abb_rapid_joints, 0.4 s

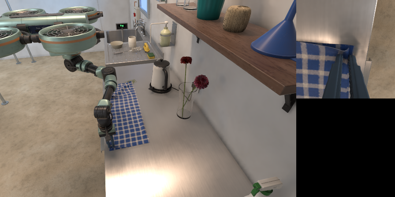R joints 38 89 94 67 91 87 -15, 237 -505 15, 3 0 -100, -100 0 -3, 10. Torso joints 563. Camera 310 -1120 784, 17 77 -61, 98 -22 -1
MoveAbsJ [38.0,89.3,93.8,67.1,91.0,86.7,-15.2], vmax, fine, tool0;
g_MoveTo 10.4;
Set_torso [562.6];

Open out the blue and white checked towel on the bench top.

MoveAbsJ [38.0,89.1,94.0,65.9,91.0,86.7,-14.0], vmax, fine, tool0;
g_MoveTo 5.4;
